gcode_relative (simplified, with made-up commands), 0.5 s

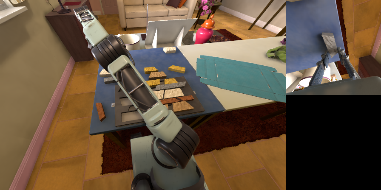R 718 294 841, 34 -1 -94, 3 100 0, 32. Base. Camera -8 122 1252, 58 -10 -81, -18 -98 0

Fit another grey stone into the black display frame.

G91 G1 X-0.1 Y-0.2 Z15.0 A0.0 B0.0 C0.0 S20.8
